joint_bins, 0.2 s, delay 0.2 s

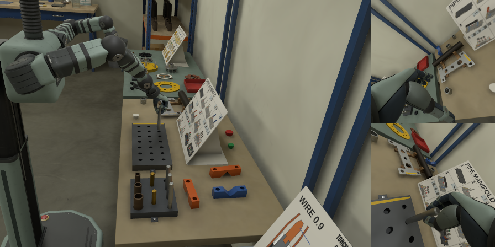R joints 110 -15 43 75 27 4 -19, 548 127 141, -1 2 -100, 87 49 0, 8, tips 13 30 104, 20 53 105, 5 48 105, -8 36 47. L joints 171 89 26 125 84 22 -33, 411 430 252, 0 0 -100, -91 -42 0, 81, tips 13 10 103, 18 -89 104, 3 -89 105, -11 -90 102. Torso joints 817. Base. Camera 400 -1251 808, 18 87 -46, 98 -16 8

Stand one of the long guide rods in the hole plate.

125 129 130 127 130 129 125 0 127 128 128 128 128 128 129 128 128 128 128 128 129 128 129 128 129 127 128 255 128 128 128 128 128 128 128 128 128 128 128 128 127 128 128 128
